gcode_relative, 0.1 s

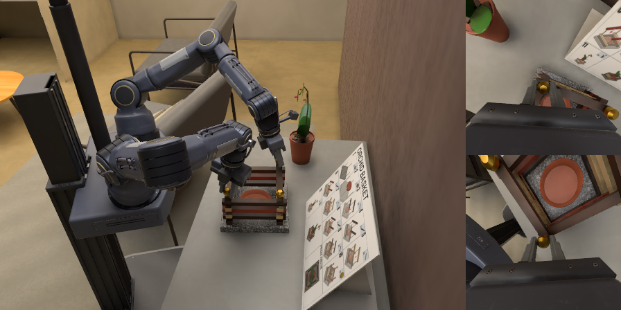R 338 -204 155, -15 14 -98, 73 -66 -20, 26. L 532 -86 152, 24 2 -97, 6 -100 0, 25. Base. Camera 255 -1082 937, 10 80 -59, 98 -17 -6

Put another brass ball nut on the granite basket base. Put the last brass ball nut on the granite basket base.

T1 G91 G1 X0.0 Y0.0 Z0.0 A0.0 B0.0 C0.0 S0.1
T2 G91 G1 X0.1 Y-0.2 Z-0.3 A0.0 B0.0 C0.0 S0.0
